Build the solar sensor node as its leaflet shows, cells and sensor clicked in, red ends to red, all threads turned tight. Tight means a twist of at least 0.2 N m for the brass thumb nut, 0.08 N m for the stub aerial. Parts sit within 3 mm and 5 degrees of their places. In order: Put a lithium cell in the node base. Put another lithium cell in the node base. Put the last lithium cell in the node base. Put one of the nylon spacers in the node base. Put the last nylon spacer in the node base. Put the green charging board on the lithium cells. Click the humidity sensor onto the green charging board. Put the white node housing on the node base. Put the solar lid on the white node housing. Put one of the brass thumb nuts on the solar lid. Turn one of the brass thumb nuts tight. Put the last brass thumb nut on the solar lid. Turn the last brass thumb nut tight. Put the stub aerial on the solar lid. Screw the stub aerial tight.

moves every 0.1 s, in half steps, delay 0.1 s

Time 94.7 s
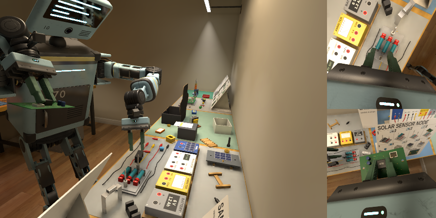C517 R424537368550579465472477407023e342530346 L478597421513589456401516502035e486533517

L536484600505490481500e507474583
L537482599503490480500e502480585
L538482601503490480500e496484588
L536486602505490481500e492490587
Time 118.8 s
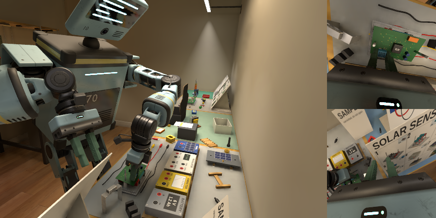C517 R458570351543583466446494416027e368542334 L477617401484599505527500596021e510539467

hold
hold
L496516501
L501502502499500498500
L501500502498500490500
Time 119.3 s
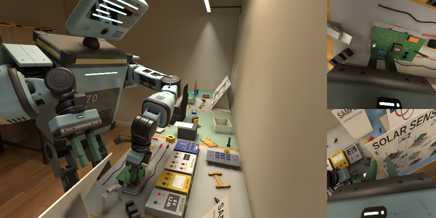C517 R458570351543583466446494416027e368542334 L477617401483598505527500596021e510539467

L498498501495500481500
L498498501493500477500
L498498501494500479510
L500500500497500486506
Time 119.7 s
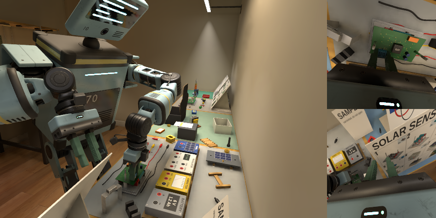C517 R458570351543583466446494416027e368542334 L476616401495600502527500596021e510535466

L500500500
hold
hold
hold
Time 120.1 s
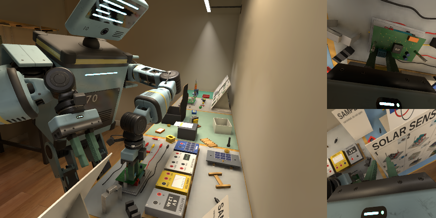C517 R458570351543583466446494416027e368542334 L476616401501600500527500596027e509533465

L500480500e500482500
L501460502500498500497
L506452510502490499500
L515458522504482499500
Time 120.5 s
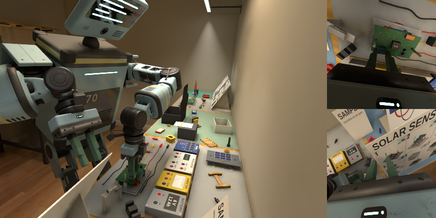C517 R458570350543583466446494416027e368541335 L477610401501600500526500597024e509530466

L525470531503474497500
L531490540503466497500
L532500543505462496500
L531500541505462496500
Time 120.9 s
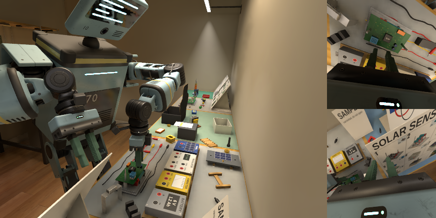C517 R458570351543583466446494416027e368542335 L482605408503600503505497600024e514525471

L531500541505464496500
L532500543505464496500
L532500543505464496500
L531500541505464496500
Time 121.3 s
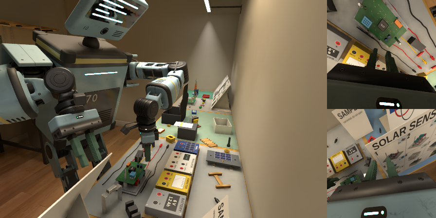C517 R458570351543583466446494416027e368542335 L489605418505600507477494597024e518523478

L531500541505462496500e517488532
L531500541505462496500e515486533
L532498543505464496500e516490535
L532498543505464496500e516492535
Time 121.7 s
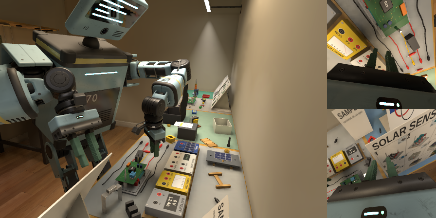C517 R458570351543583466446494416027e368542335 L496605427505599511451493587024e522521485

L532502543505464496500e516496535
L531498541502464495500e514494535
L531498541504464494500e511490534
L531498541504462494500
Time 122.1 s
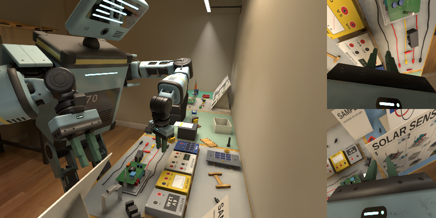C517 R458570351543583466446494416027e368542334 L503604436505599515429493570024e525519493

L531500541503464492500
L531500541503464492500
L531498541503464492500
L532498543503464492500
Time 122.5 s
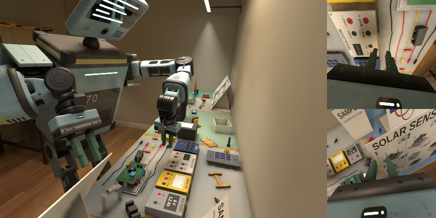C517 R458570351543583466446494416027e368542334 L510604445506598519412496547024e528518500

L532500543503464492500
L531500541505464491500
L531500541505464490500
L531498541503464490500
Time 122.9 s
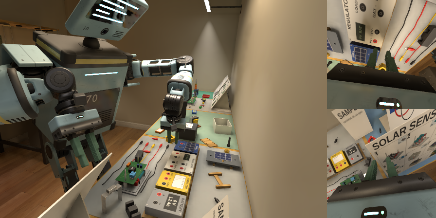C517 R458570351543583466446494416027e368542334 L517604454506597523402501522024e529517508

L532498543503464490500e502488532
L532498543505466490500
L531498541505466490500
L531500541504464488500
